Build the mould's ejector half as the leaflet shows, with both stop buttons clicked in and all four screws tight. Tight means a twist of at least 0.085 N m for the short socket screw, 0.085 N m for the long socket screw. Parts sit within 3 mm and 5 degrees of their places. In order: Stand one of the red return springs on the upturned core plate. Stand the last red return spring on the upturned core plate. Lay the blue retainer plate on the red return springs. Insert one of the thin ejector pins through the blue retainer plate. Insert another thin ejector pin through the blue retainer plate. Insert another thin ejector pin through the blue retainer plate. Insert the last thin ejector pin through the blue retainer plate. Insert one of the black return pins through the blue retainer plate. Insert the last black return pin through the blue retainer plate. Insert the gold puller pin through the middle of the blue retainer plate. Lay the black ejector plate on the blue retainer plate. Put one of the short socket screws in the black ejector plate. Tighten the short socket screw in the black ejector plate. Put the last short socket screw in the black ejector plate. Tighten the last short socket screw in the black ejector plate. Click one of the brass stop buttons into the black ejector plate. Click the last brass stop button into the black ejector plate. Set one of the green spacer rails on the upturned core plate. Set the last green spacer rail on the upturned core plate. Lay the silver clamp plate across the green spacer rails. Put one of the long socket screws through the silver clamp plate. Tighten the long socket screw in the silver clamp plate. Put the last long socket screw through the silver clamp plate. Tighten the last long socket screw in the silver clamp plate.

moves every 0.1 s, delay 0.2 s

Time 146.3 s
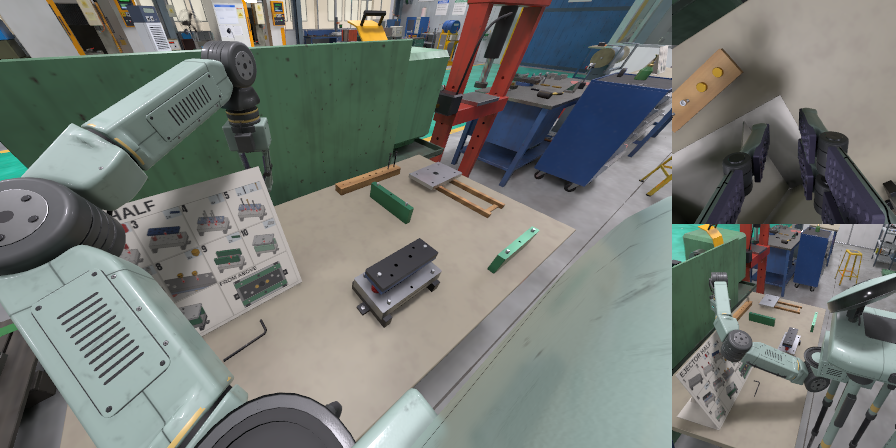C543 R447576373500600501599500514024e422542291

R446505488500482500500
R450513489500482500500
R454523489500483501500
R465535492500490501500
R474544494
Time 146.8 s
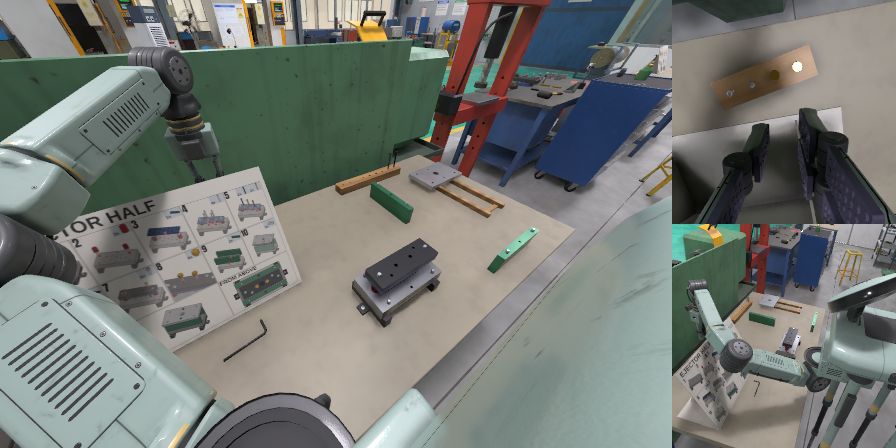C543 R420580367501600500589499545024e415545281

R486540497e488523493
R495531499500500500500
R499517500
hold
hold
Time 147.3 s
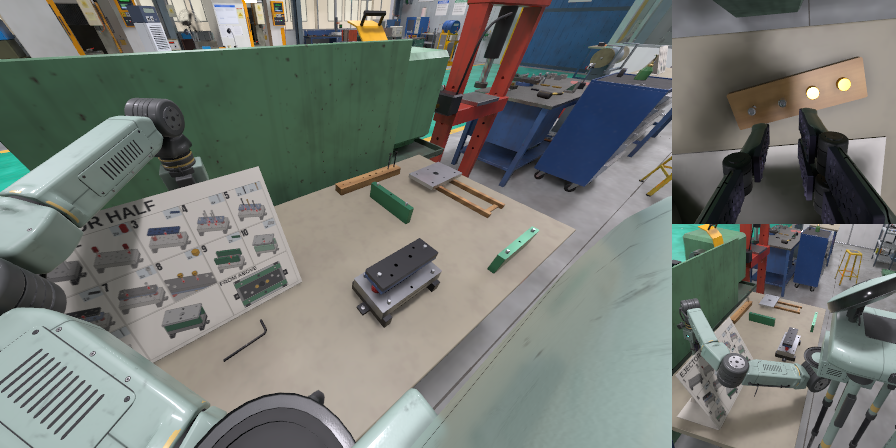C543 R413598366500600500588500548023e410554277

hold
Re504486499
Re508474496
Re511468496
R500500500e512469497
Re514470498
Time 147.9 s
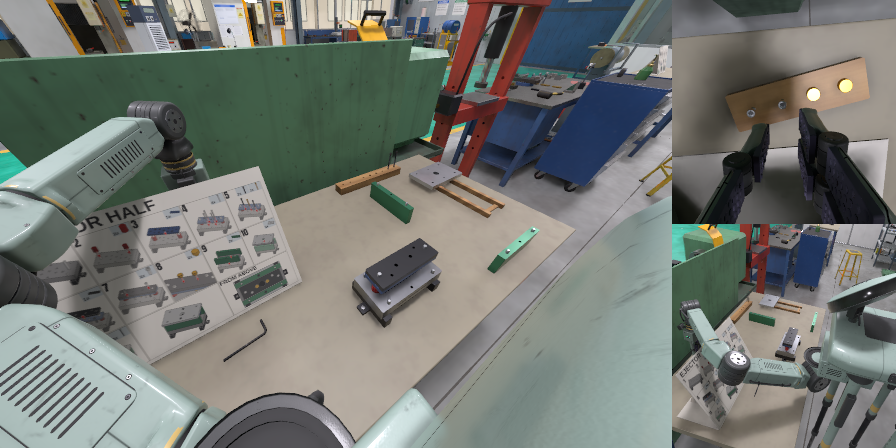C543 R413598366500600500588500548024e412545276

Re515471499
Re513478500
R500499500
hold
hold
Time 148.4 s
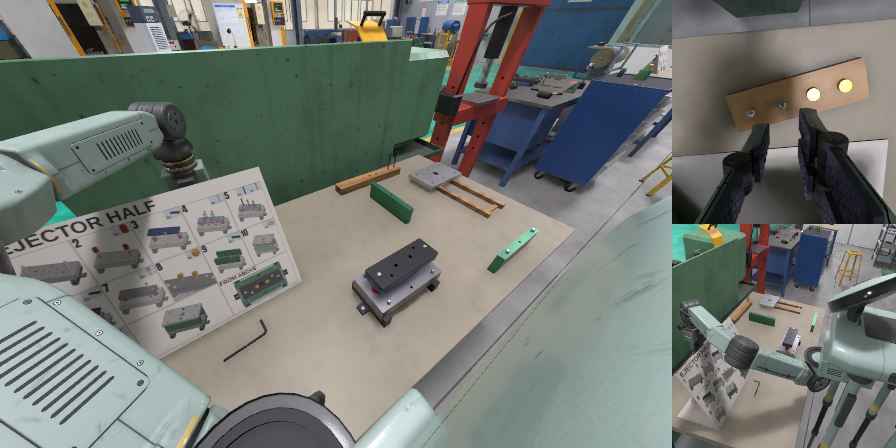C543 R413598366500600500588500548024e418534276

R499509499e494509499
R499518499e489518499
R499524500e487523500
R500524500500501500500e487525500
R500523500e488524500
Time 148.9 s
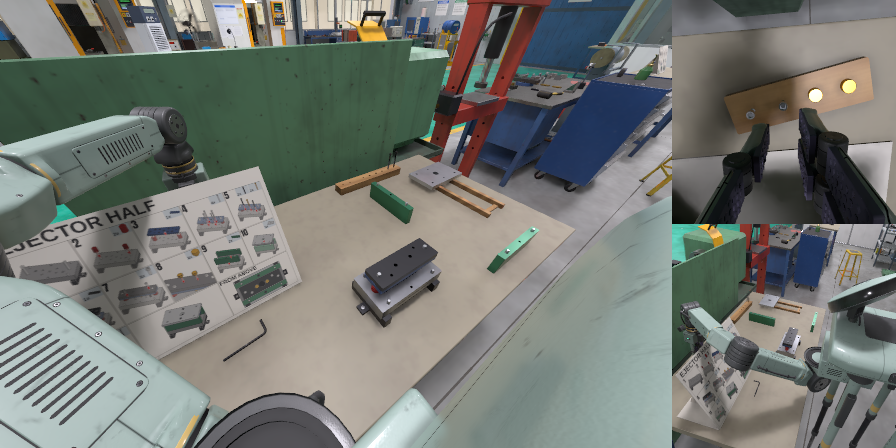C543 R412602365500600500588500548024e415539275

R499522500e489524500
R499514500e493516500
hold
hold
hold
